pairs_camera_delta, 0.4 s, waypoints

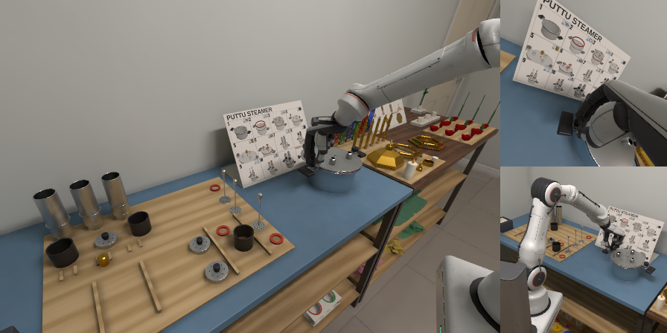R 239 -20 915, -3 87 50, -23 -49 84, 16, tips 17 49 176, 35 84 178, 9 87 178, -14 58 81, -31 59 73. Base. Camera 571, 2 -86 -50

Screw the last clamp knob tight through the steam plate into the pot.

position x=+1 y=+0 z=+1 rotation rx=-0.6 ry=+16.1 rz=+9.1 grip=-15 thumb thumb_x=+13 thumb_y=+35 thumb_z=-14 index index_x=-4 index_y=-18 index_z=-7 middle middle_x=-2 middle_y=-19 middle_z=-9 ring ring_x=-1 ring_y=+2 ring_z=-2 little little_x=+0 little_y=+0 little_z=-1 | base forward=+0 left=+0 turn_left=+0.0
